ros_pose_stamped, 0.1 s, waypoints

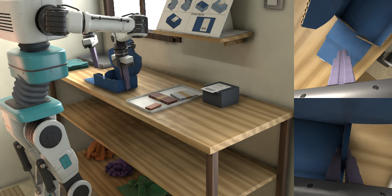R 462 -64 825, 9 1 -100, -4 -100 -1, 9. L 468 212 892, 10 -9 -99, -74 -67 -2, 0. Base. Camera -541 -1432 1350, 60 73 -33, 75 -65 -6
right_pose: {position: {x: 0.4623, y: -0.0641, z: 0.8246}, orientation: {x: -0.999, y: 0.019, z: -0.045, w: 0.004}}
right_gripper: {position: 0.0089}
left_pose: {position: {x: 0.4678, y: 0.2118, z: 0.8915}, orientation: {x: 0.911, y: -0.406, z: 0.065, w: 0.019}}
left_gripper: {position: 0.0000}
base: {forward: 0.0000, left: 0.0000, turn_left: 0.000}

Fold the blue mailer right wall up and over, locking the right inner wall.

right_pose: {position: {x: 0.4592, y: -0.1020, z: 0.8241}, orientation: {x: -0.999, y: 0.020, z: -0.048, w: 0.004}}
right_gripper: {position: 0.0068}
left_pose: {position: {x: 0.4697, y: 0.2204, z: 0.8861}, orientation: {x: 0.968, y: -0.240, z: 0.071, w: 0.011}}
left_gripper: {position: 0.0004}
